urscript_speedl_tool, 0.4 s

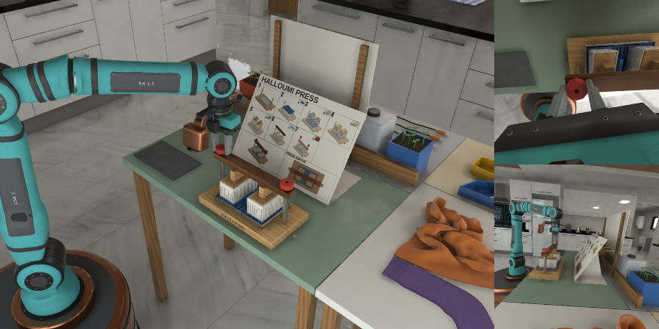R -75 739 1108, 0 100 0, 84 0 -55, 35. Camera 913, 0 59 81, 100 0 0

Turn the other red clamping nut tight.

speedl(in_tool([0.001, 0.001, -0.005, -0.01, 0.00, 0.00]), a=5)
rq_move(123)
